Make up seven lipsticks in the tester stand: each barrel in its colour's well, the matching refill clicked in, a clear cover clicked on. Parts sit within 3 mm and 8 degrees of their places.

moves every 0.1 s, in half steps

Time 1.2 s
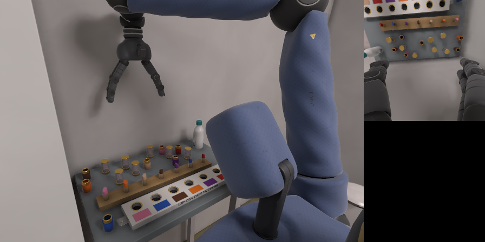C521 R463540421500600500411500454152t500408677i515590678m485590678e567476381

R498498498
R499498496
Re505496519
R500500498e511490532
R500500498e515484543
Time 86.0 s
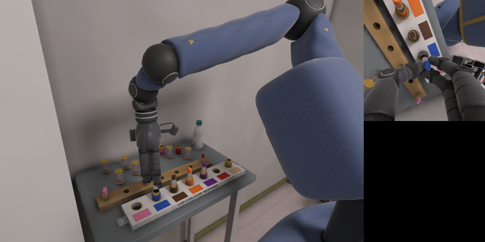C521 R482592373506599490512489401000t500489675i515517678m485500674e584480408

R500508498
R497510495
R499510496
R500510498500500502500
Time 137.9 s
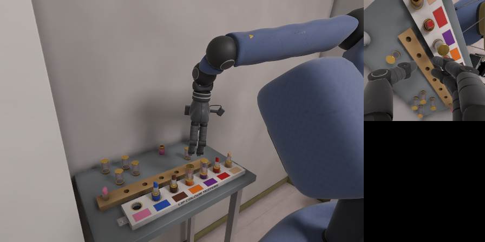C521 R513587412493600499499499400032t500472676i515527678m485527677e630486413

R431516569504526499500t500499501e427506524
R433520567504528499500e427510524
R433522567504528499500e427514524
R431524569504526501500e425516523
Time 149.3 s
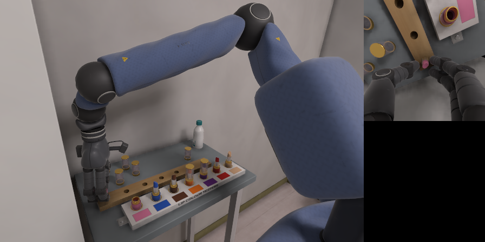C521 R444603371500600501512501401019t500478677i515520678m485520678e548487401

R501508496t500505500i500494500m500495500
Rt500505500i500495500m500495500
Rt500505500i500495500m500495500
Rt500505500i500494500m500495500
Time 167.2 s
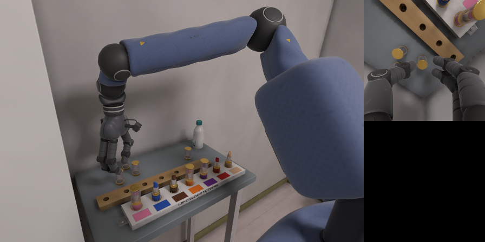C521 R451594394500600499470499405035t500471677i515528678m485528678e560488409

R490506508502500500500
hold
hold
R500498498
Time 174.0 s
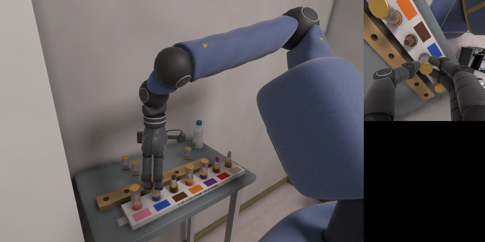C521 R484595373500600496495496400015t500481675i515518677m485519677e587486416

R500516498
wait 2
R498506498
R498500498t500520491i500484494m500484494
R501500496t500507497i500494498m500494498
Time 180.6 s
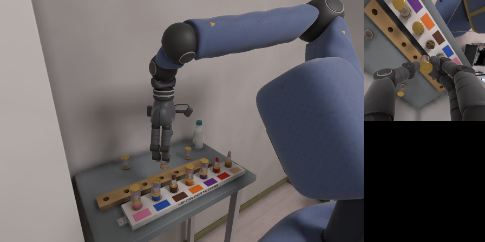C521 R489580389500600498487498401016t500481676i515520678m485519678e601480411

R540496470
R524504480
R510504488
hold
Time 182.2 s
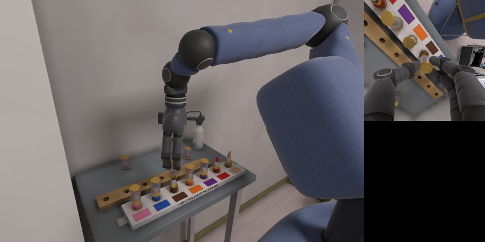C521 R497584383499600494487494401016t500481676i515520678m485519678e606485416

R499508496
R501508496
R500510498
R498510498
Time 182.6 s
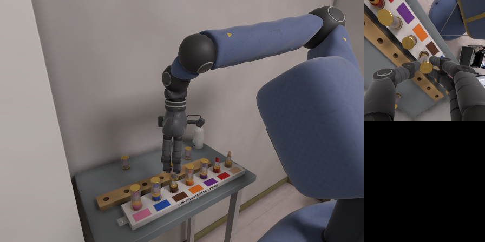C521 R498587383499600494487494401016t500481676i515520678m485519678e606486417

R498508498e502502502
R498508498
R500508498
R500510498
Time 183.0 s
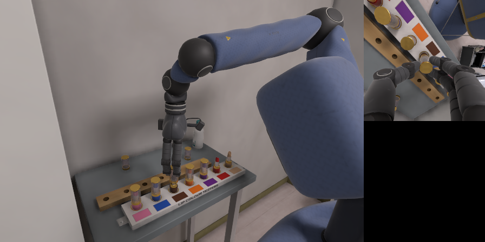C521 R497589383499600494487494401016t500481676i515520678m485519678e605486418

R498510498
R499510496
R499508496
R498508498
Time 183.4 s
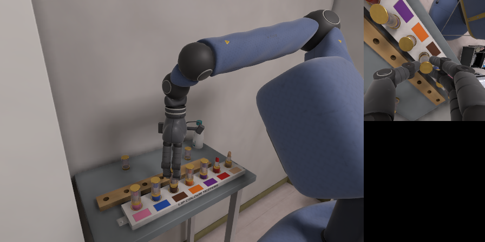C521 R497592383499600494487494401016t500481676i515520678m485519678e604487419

R500510498
R500510498
R498508498
R498508498
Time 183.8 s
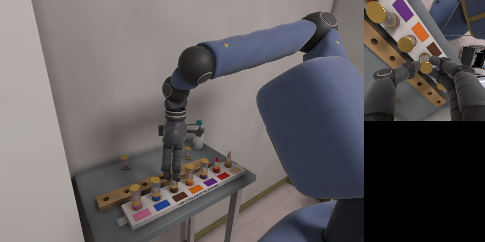C521 R497594383499600494487494401016t500481676i515520678m485519678e604489420

R498514498
R498516498
R500516498
R500516498502500500500
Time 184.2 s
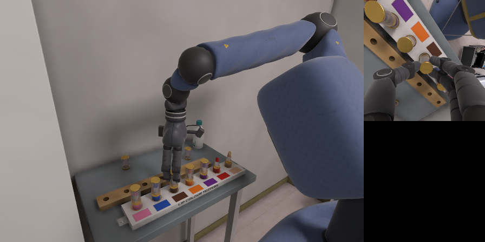C521 R497594383498600494487494401015t500482675i515520677m485519678e604489421

hold
hold
R498506498
R498498498t500520491i500484494m500483493
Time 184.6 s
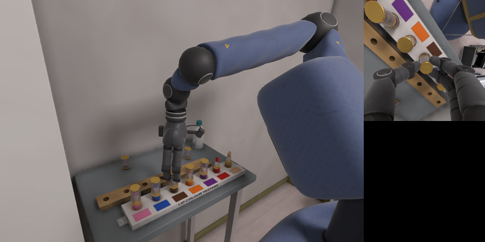C521 R497594383498600495487494401015t500481675i515520677m485519678e604489420

Rt500507497i500494498m500494498
R500500498t500499500i500501500m500501500
Rt500498500i500502500m500502500
Rt500497500i500503500m500503500
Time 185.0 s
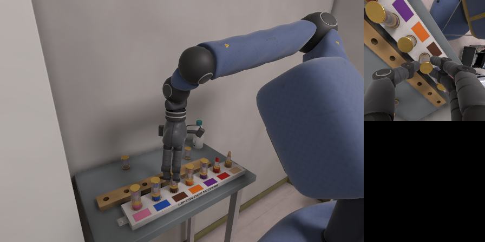C521 R497594383498600495487495401020t500479676i515522678m485521678e604489420

Rt500496500i500504500m500504500
Rt500490500i500509500m500510500
R498498498t500491501i500509500m500510500
Ri500505500m500506500
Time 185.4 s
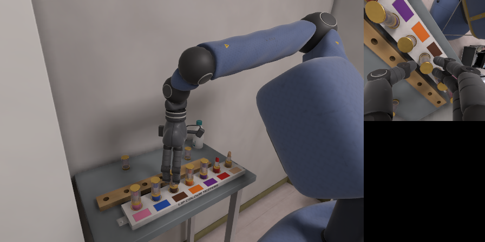C521 R497594383498600495487495401038t500470676i515530678m485530678e604489420

hold
Rm500499500
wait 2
R498490498t500502500m500499500
R498480498t500506499i500496500m500496499e510492492
R501472496t500502500i500499500m500498500e513488486
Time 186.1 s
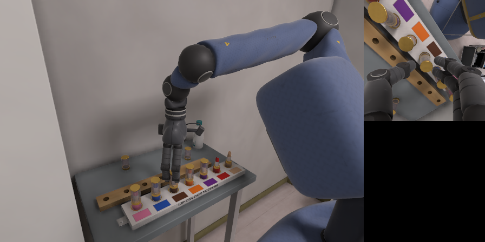C521 R497592383498600495487495401037t500471676i515530678m485529678e604488419

R498466498t500506498i500495499m500494499e510488488
R480470511t500498500i500499500m500500501e494488489
R459478525m500501500
R439490538502500498500
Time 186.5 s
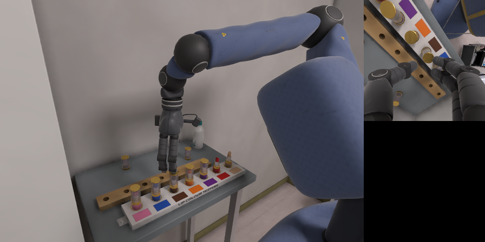C521 R495586385498600495487494401031t500473676i515527677m485526678e602485416

R427500548t500498501
R422508551e432502494
R422512551504500501500
R420514551506500501500
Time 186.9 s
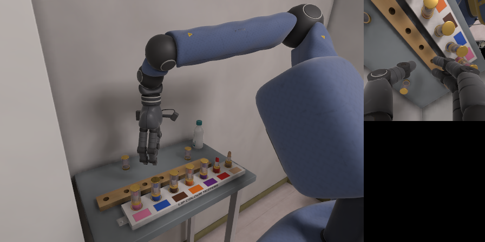C521 R476587398499600495487495401035t500470677i515528678m485528678e587485415

R420516551
R422518551504500501500e426512491
R424518550504500501500
R429518544506500501500
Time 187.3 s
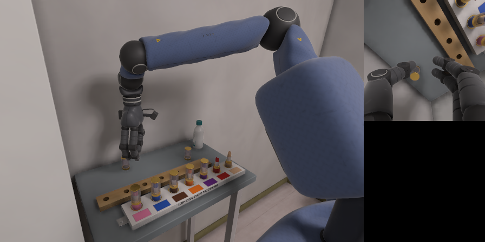C521 R459591410500600497487497401035t500470677i515528678m485528678e570488413

R439516538
R457512527
R475508516504502501500
R489502506
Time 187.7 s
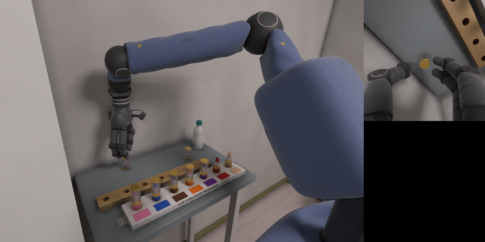C521 R449595417500600499486499401035t500470677i515528678m485528678e560490411

hold
hold
R498508498
R496520497
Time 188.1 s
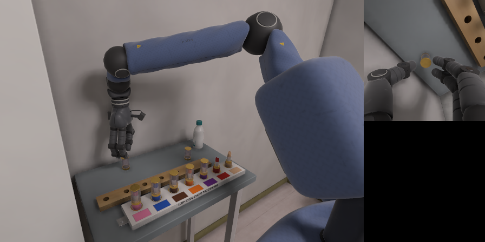C521 R449595418500600500486500401035t500470677i515528678m485528678e559491412

R499526496
R501526496t500504500i500497500m500496500e496512511
R500522498t500505500i500496500e497510508
R498514498t500505500i500496500m500496500
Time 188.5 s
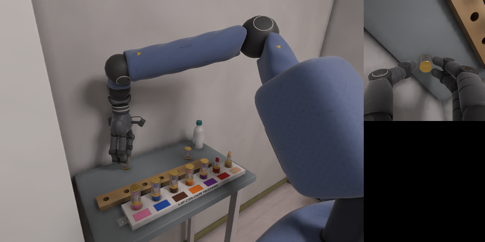C521 R449601418500600500486500401030t500473677i515526678m485526678e559493414

R498506498t500505500i500496500m500496500
Rt500505500i500496500m500496500
Rt500505500i500496500m500496500
Rt500505500i500496500m500496500
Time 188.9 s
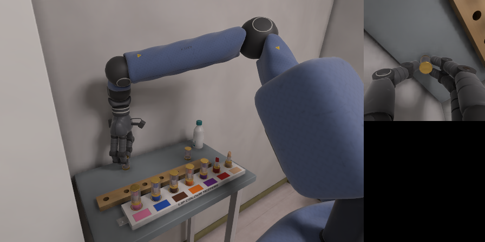C521 R449602418500600500486500401021t500478677i515522678m485522678e558494414

Rt500500499i500501500m500496500
Rt500506498i500496499m500497499
Rt500516493i500488496m500489496
Rt500526489i500480493m500482493
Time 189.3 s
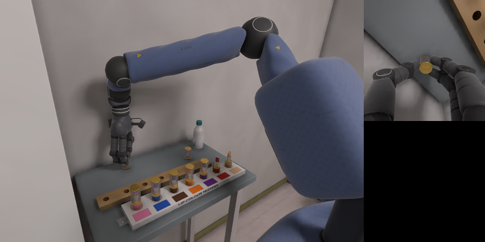C521 R449602418500600500486500401019t500479677i515521678m485520678e558494414

Rt500520491i500484494m500485494
R498492498t500519492
R498486498
R501478496i500484494m500484494
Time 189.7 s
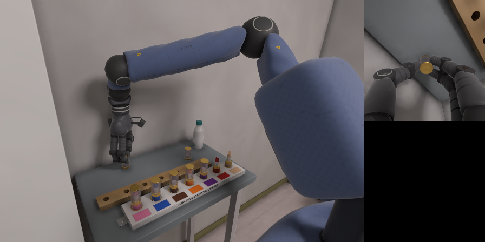C521 R449601418500600500486500401016t500481676i515520678m485520678e559493414

R503474496
R521472496500498500500
R543472495
R572470494498498500500
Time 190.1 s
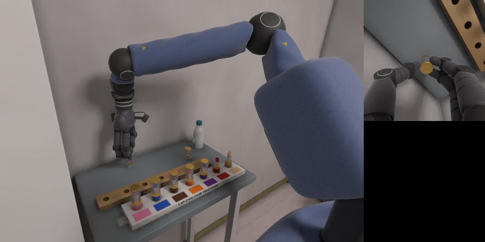C521 R454595417500600500487500401016t500481676i515520678m485520678e565490413

R591474490e587480513
R601476491498496498500t500520491i500483493e594480510
R601476491498496498500t500523490i500481493m500481493e596486509
R601478489t500525488i500479491m500479491e598490507
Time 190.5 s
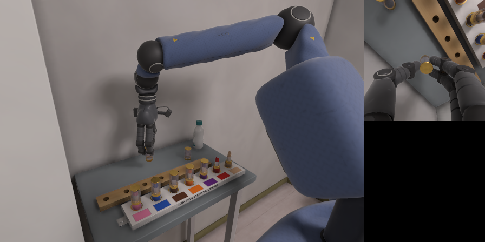C521 R475590415499600499489499401016t500482676i515520678m485520678e586486415

R601476489498498498500t500526487i500478491m500478491e599490503
R603476490496496497500e597492501
R603478492496496497500e598496497
R601478491e599498493
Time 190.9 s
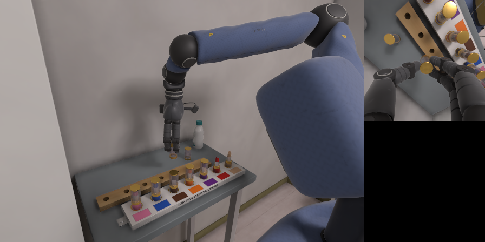C521 R498586413499600498491498400016t500482676i515520678m485520678e609484415

R601478489498498498500e597500489
R601478489498496498500e598504487
R601480491498496498500e596506482
R595484490497496495500e589508481
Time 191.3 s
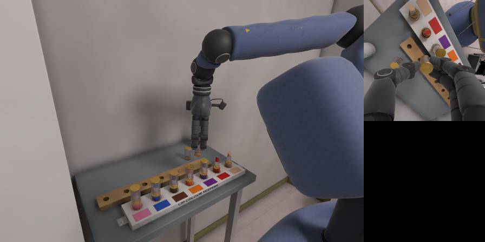C521 R521582411499600497494497400016t500482676i515520678m485520678e633485411

R585488492e578510483
R560492494498498498500
R538496494
R517500497
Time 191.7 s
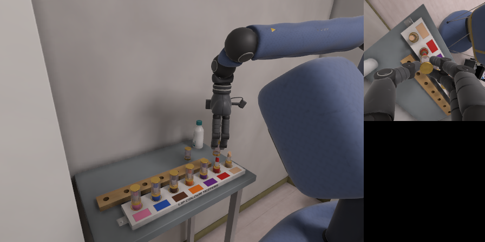C521 R535580410500600496495496400016t500482676i515520678m485520678e646487408

hold
hold
hold
R501498496
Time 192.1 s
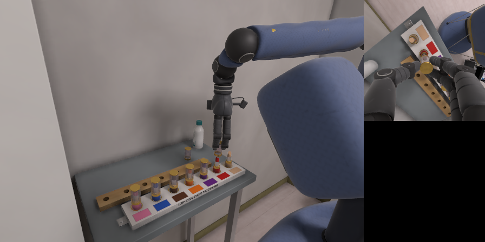C521 R536581410501600495495495400016t500482676i515520678m485520678e646487408

R500500498500500502500
R500504500497500504500
R500508500
R500508498
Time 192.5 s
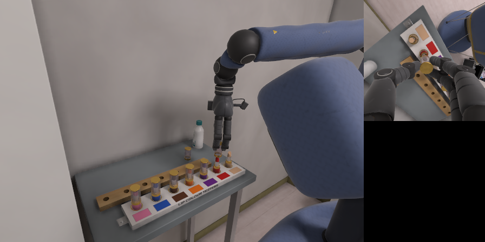C521 R537582410499600494495494400016t500482676i515520678m485520678e648489410

R499508496
R499508496
R498508498
R500508498
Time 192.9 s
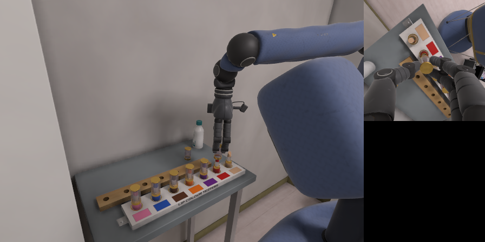C521 R536584410499600494496494400016t500482676i515520678m485520678e648490411

R500510498
R498510498
R498508498
R498508498
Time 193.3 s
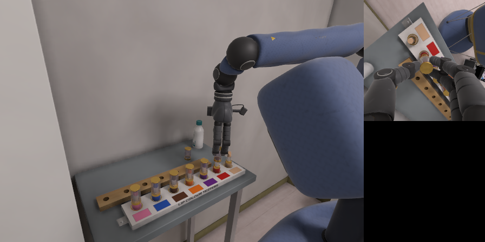C521 R537587410499600494495494400016t500482676i515520678m485520678e648491412

R499508496t500525489
R499508496e508504501
R500508498
R500508498
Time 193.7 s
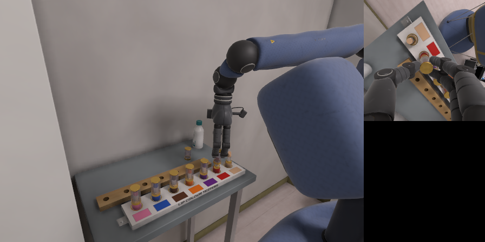C521 R537589410499600494496494400016t500482676i515520678m485520678e648492413

R498510498
R498510498
R500508498
R500508498
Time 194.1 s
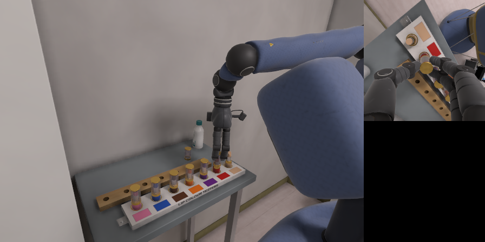C521 R537592410499600494495494400016t500482676i515520678m485520678e648493414

R498508498
R498508498
R499510496
R499510496
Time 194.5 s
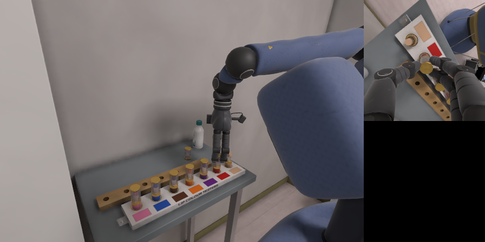C521 R536594410499600494495494400016t500482676i515520677m485520678e647494416

R500510498
R500514498
R500518498
Rt500526487i500479492m500479492
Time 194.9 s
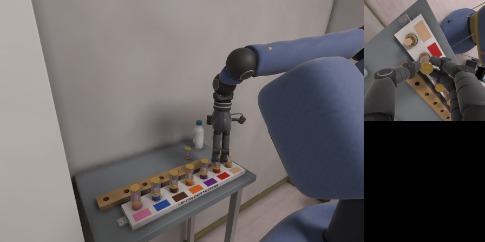C521 R536595410499600494495494400015t500482676i515520677m485520677e647494416

hold
R500516498500500500500
hold
R501512496
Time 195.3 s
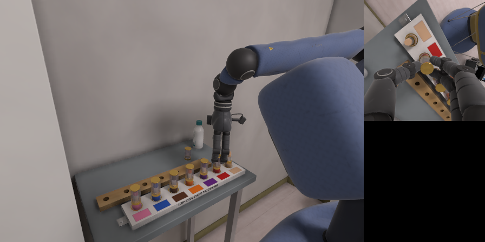C521 R536595410499600494495494400015t500483675i515520677m485520677e648495416

R499504496
R498498498t500517493i500486495m500486495e503496496
Rt500504498i500496499m500496499
Rt500499500i500501500m500501500
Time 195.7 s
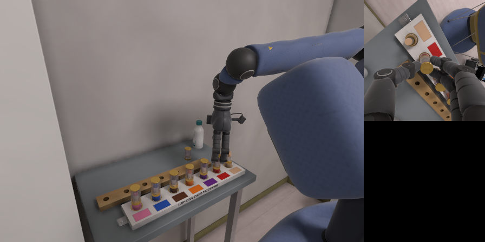C521 R536594410499600494495494400017t500481676i515521678m485521678e648494415

R501500496t500498500i500502500m500502500
Rt500498500i500503500m500503500
Rt500494500i500505500m500505500
Rt500489500i500509500m500510500
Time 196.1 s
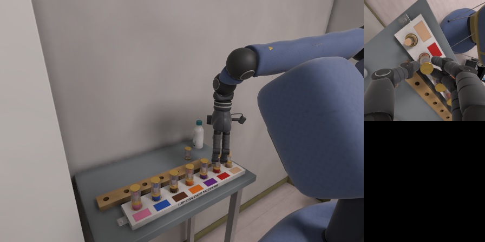C521 R537595410499600494495494400026t500477676i515525678m485525678e648494415

hold
Rt500494501i500504500m500504500
hold
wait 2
R498488498t500502500i500499500m500499500
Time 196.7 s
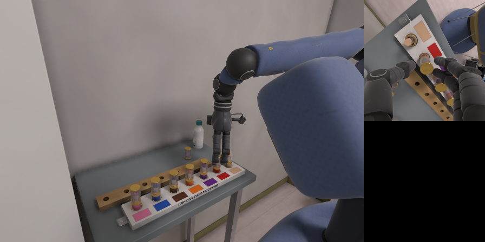C521 R537595410499600494495494400039t500469677i515531678m485530678e648494415

R498478498
R498468498t500507498i500495499m500495499
R496462499t500502499i500499500m500499500
R484462511502498500500t500506498i500496499m500496499
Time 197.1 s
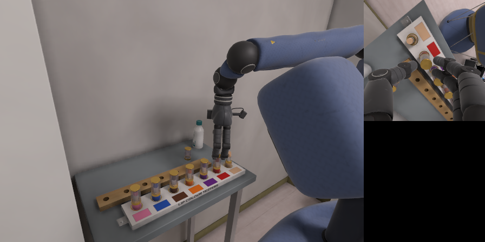C521 R536588410499600494496494400032t500474676i515528677m485528677e648492413

R469468529t500497501i500500501m500500501e471480491
R449488546502496498500
R435508560504494499500m500501501
R430524565506494499500
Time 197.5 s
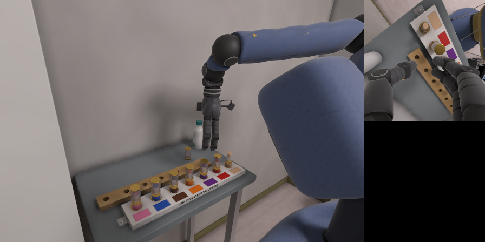C521 R526586421499600495499495400034t500471676i515528678m485528678e636488414

R434532564506494501500e430506526
R441532557506494501500e437508521
R449528548506496501500e446510521
R462522534506496501500
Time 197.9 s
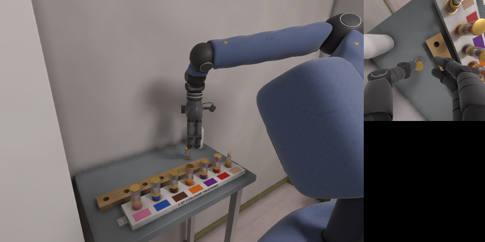C521 R513593434500600498503498400035t500471676i515528678m485528678e621489419

R476512520
R490504508
hold
hold
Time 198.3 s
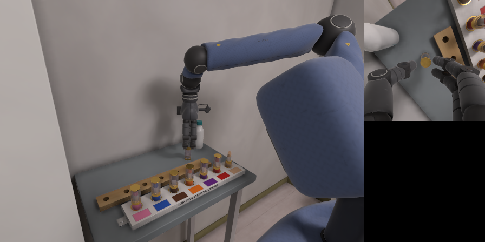C521 R510595437500600500504500400035t500471676i515528678m485528678e618490421

hold
R498508498
R498520498
R498526498
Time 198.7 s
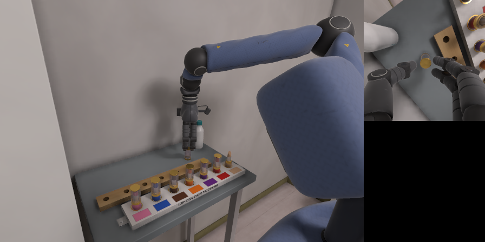C521 R510597437500600500504500400035t500471676i515528678m485528678e618491422

R498526498t500504500i500495500m500495500
R499522496t500505500
R501514496i500495500m500495500
R500504498t500505500i500495500m500495500
